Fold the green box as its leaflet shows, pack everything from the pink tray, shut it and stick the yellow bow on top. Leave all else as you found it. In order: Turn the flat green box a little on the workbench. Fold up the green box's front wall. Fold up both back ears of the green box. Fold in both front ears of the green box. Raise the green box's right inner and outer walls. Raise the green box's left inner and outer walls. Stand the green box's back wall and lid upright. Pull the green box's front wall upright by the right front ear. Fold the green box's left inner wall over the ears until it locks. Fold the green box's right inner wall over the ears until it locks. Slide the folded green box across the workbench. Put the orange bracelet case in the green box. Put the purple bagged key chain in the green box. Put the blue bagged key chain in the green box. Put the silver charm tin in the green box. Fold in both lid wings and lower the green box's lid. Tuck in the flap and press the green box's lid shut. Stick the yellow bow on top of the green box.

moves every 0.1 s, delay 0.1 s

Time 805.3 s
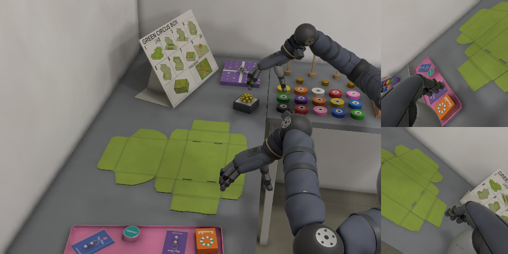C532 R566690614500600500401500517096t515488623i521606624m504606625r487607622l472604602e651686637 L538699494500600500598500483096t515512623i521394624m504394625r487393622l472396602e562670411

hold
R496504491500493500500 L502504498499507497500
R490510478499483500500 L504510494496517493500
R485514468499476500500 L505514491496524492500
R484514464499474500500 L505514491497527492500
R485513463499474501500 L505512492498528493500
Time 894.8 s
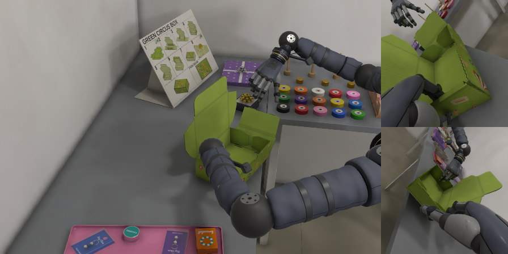C532 R565707632468595496455481413030t572551610i524598623m505594620r487561598l471559588e658690635 L520731544483597518462510408006t515460623i523441625m506437625r490457555l478458550e533674438

Rt464466500m501505502l505490482
Rt487487497r500498493l505498491
Rt493495498l502500496
Rm500501500r500500499
R507505497499502500500t498502500i500498501m500498500
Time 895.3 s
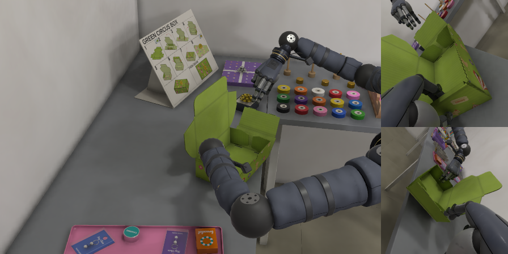C532 R564707632468595496455481413096t516488623i523605624m507606625r490540566l478539561e658690635 L520731544483597518462510408006t515460623i523441625m506437625r490457555l478458550e533674438

R521512490497506501500
R526517484497507502500t500506502i500495501m500499500
R519520482497505503500t500503501m500496500
R506521482497502503500t500505501i500495500m500495500
R495521483497500503500m500495500
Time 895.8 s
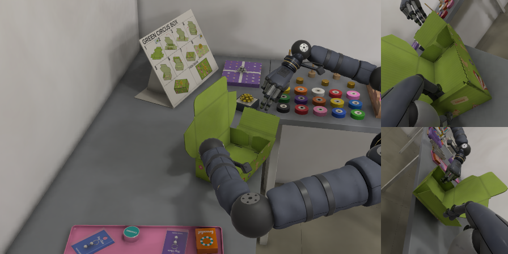C532 R574715625464593495448476418094t515493624i523600625m507603625r490540566l478539560e675693634 L520731544483597517462510408006t515460623i523441625m506437625r490457555l478458550e533674438

R488513482497499503500t500505500i500496500m500495500
R484502480496499503500t500505501i500497501
R483493478496499503500t500518501i500491501m500491500r500500498l501500498
R483490477496498504500t501534499i499482501m500483499r500500497l501500497
R482491476495498504500t501534497i499482500m500484499r500500497
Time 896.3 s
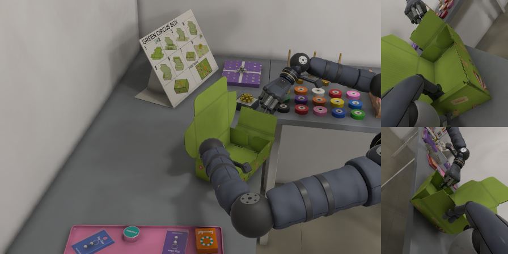C532 R568717615460591490451469419079t515501625i523594626m506595625r490540566l479539560e672698632 L520731544483597518462510408006t515460623i523441625m506437625r490457555l478458550e533674438

R481495476494497505500t503537490i499479497m499480496r500500497l501500497
R481499475493497505500t499485500i501502499m500500501r500500502l500500502e486511494
R482503475492497505500t499471502i501512500m500511502r500500502l500500502
R482505475493498504500t498473504i501509501m501509503r500501503
R482507475494498503500t499487500i501505500m500508501r500500502l500500501
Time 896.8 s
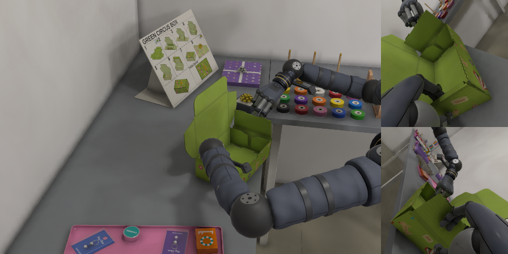C532 R559714601453585477458456421044t516521624i523580626m506580625r490540564l479539558e664703629 L520731544483597517462510408006t515460623i523441625m506437625r490457555l478458550e533674438

R483509476t500499500i501500500m500499500
R485511479501500500500
R488513482505502497500m500496500
R490514485508503494500t500501500i500502500
R493515488511504491500t500502500i500499500m500499500
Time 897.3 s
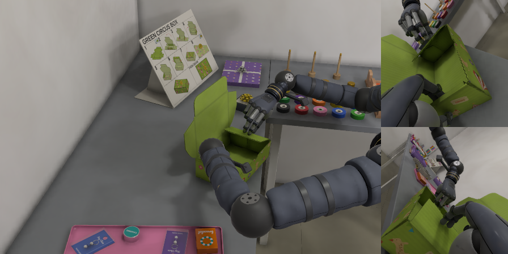C532 R551719589452584475459453421058t515510625i524582626m506584626r490540566l479539559e657708626 L520731544483597517462510408006t515460623i523441625m506437625r490457555l478458550e533674438

R495515491514506488500t500511499i499493500m500496499r500500498l500500499
R497512495512505489500t501521497i499488499m500491498r500500497l500500497
Rt502524496i499488498m500490497l501500497
R499504499t503519497m500493498r500500497
R498503498500500500500t502513499i500497500m500499500r500500497l501501498
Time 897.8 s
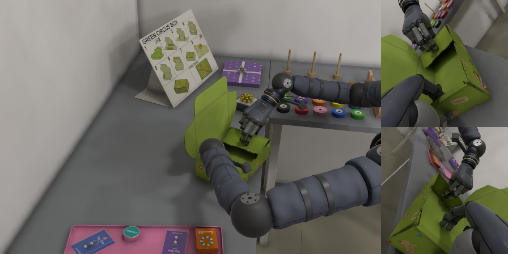C532 R550725587465593495448476418042t514517624i523574625m506574623r490540563l479539557e651704627 L520731544483597517462510408006t515460623i523441625m506437625r490457555l478458550e533674438

Rt502507499i501500500m500502501l500500498
Rt502505500i501502501m500504502r500500497l500500498
R498504497501500498500t501503500i500501500m500501500r500500499
R498508498504501495500t500501500i499500500m500498499r500500501l500500501
R499511498507502492500t502502500i500502500m500500501r499502505l500499505
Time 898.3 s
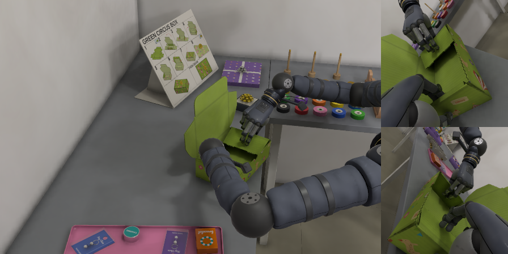C532 R550725587466594497447478418045t514516624i523574625m506576625r491540560l479540554e651704627 L520731544483597517462510408006t515460623i523441625m506437625r490457555l478458550e533674438

R499512499508503491500r499501505
R499511500508503492500t502508500i501498500m500499501
R499509501507502493500i500495500r500500501l500501500 Lm500504499
R500508501506502494500m500497499r500500499
R500507501506502495500t500507499i500495500m500497499l500501498
